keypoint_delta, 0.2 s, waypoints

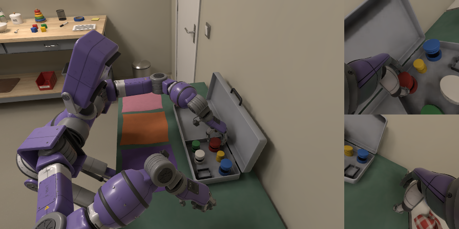R 73 660 341, 0 100 0, 100 0 -8, 57, tips 15 11 124, 24 83 125, 7 83 125, -10 40 66. L 211 753 705, 0 100 0, -99 0 17, 45, tips 15 -16 124, 24 -76 125, 7 -76 125, -10 -43 56. Base. Camera 1613, 0 64 77, 100 0 0

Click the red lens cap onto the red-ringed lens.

R500500500495500500504500500t500500500i500500500m500500500r500500500 L500502500515500497485500503t503460488i498522494m499519494r500500500 B500500500
